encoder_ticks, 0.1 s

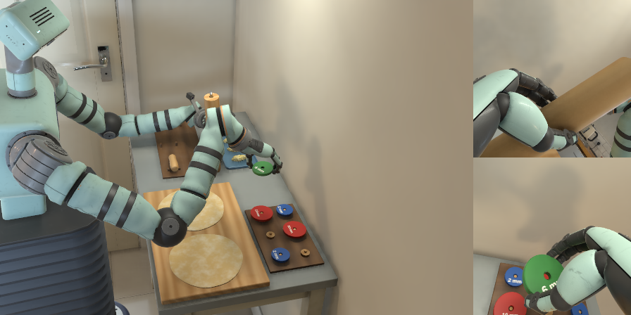R joints 56 34 -19 100 66 -124 112, 604 -196 189, 19 23 -95, 85 -52 4, 51, tips 13 7 105, 18 70 105, 3 71 105. L joints 40 17 -5 69 144 -78 32, 547 69 179, -42 -87 26, -91 42 -7, 39, tips 14 -13 105, 18 -64 105, 3 -64 106. Torso joints 261. Base. Camera 140 -1233 979, 29 78 -56, 94 -33 3
2685,2434,1830,3184,2801,633,3327,51,13,7,105,18,70,105,3,71,105,2501,2246,1986,2829,3685,1164,2415,39,14,-13,105,18,-64,105,3,-64,106,261,0,0,2048

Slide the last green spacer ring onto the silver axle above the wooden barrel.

2727,2409,1826,3213,2868,582,3325,36,14,20,104,18,61,104,3,66,104,2501,2247,1985,2827,3684,1164,2416,24,15,-38,98,17,-50,102,3,-55,103,261,0,0,2048
